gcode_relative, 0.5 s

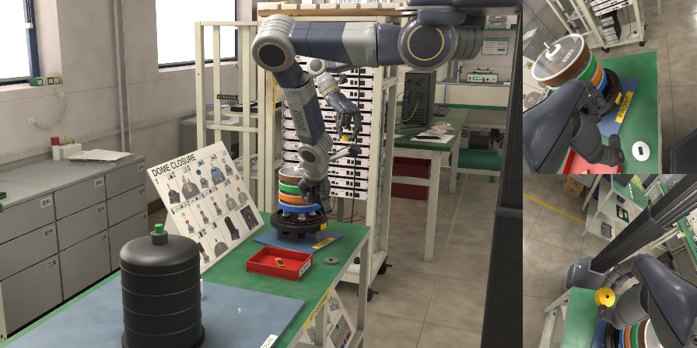R 410 -365 287, 0 0 -100, -95 32 0, 24, tips 15 25 124, 24 64 125, 6 64 125, -10 43 56, -22 42 51. L 366 -46 136, -19 -11 -98, -56 83 2, 30, tips 16 -16 107, 16 -78 108, 7 -44 74, -10 -41 66, -21 -39 60. Base. Camera -111 1341 611, 42 -87 -25, -90 -44 0

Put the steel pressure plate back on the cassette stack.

T1 G91 G1 X-0.2 Y0.4 Z0.2 A0.0 B0.0 C0.0 S8.8
T2 G91 G1 X-26.1 Y22.9 Z-92.9 A1.5 B-3.1 C7.5 S29.9
